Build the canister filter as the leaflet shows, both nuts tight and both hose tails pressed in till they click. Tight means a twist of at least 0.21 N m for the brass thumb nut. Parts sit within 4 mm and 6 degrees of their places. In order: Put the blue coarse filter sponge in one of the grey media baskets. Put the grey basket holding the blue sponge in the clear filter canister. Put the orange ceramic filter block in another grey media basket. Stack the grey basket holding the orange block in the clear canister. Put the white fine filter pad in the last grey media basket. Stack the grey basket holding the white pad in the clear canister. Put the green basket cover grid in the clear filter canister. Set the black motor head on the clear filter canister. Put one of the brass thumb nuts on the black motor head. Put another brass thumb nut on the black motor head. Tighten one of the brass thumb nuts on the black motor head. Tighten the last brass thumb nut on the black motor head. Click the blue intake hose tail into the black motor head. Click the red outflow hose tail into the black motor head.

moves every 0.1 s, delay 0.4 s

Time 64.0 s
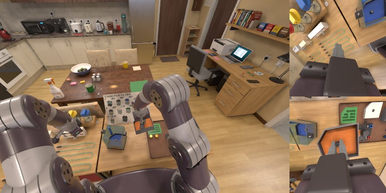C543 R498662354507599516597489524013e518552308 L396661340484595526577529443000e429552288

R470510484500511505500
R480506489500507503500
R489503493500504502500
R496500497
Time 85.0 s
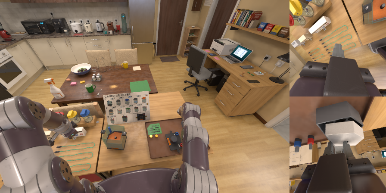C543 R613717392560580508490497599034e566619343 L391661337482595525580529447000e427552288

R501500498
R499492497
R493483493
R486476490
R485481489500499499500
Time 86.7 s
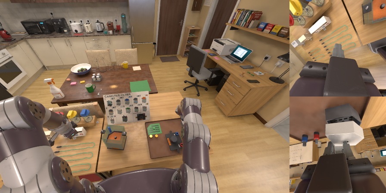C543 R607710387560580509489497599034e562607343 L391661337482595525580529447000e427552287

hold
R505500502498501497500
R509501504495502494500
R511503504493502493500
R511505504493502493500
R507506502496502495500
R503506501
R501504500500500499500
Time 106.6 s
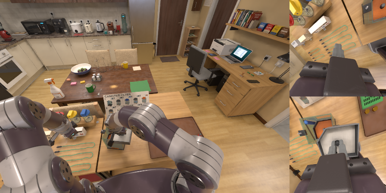C543 R466672340501597522600500494012e506568296 L391661338482595525580529447000e427552288

hold
hold
R494499505
R484499511500500501500
R469501521
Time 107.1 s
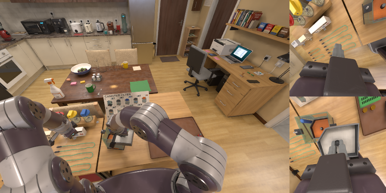C543 R468672339502598522600499494012e506568296 L392661337482595525580529447000e427552288

R458502529500500501500
R457507529
R464511524501500502500
R479512514
R492511505
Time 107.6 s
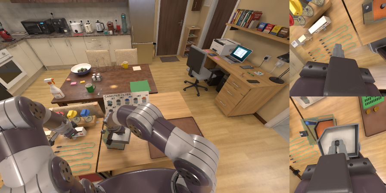C543 R458673346502598521600499493012e498575302 L391661337482595525580529447000e427552288

R499506500
R501501499500500501500
hold
R501499500
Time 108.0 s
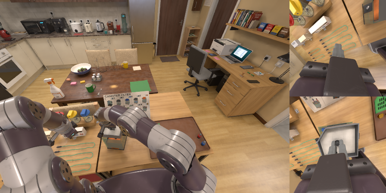C543 R446677354502598521600500493012e493584306 L392662337482595525580529447000e428552287

hold
hold
hold
hold
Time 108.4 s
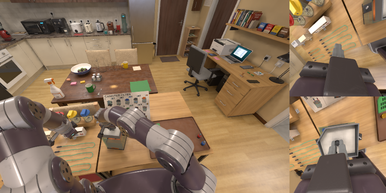C543 R445679355500598521600501493012e492585307 L392661337482595525580529447000e427552288

hold
R501499499
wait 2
R502500498499500501500
R502502497
R502504498499500501500
R501505499
R501506499
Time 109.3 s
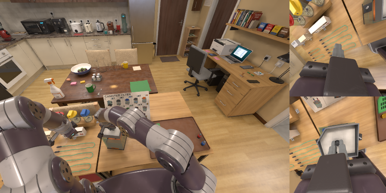C543 R445679355500598521600501493012e492586307 L392662337482595525580529447000e427552288

R501506499
hold
R501500499
hold
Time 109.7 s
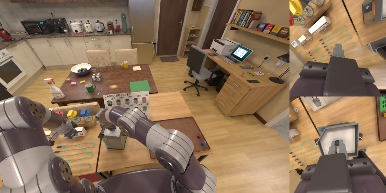C543 R446681354499598520600502493012e492586307 L392661337482595525580529447000e427552288

hold
R501492499
R501486499
R501484499
R501486499
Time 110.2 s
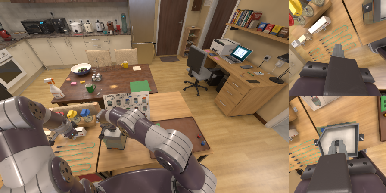C543 R446683354499598520600502493012e492588307 L392661337482595525580529447000e427552288

R502491499
hold
R501499499
hold
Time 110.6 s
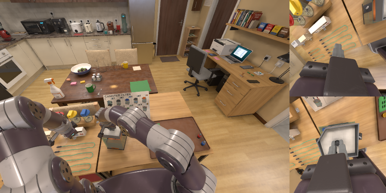C543 R445678354499598520600502493012e493584307 L392661337482595525580529447000e427552288

hold
hold
R501501499499500500500
R501503499498500500500
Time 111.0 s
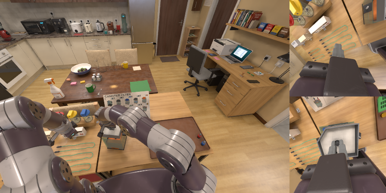C543 R446677354499598520600502493012e493584306 L392662337482595525580529447000e427552288

R501504500498500499500
R501503500498500499500
R501501499
hold
R501499499
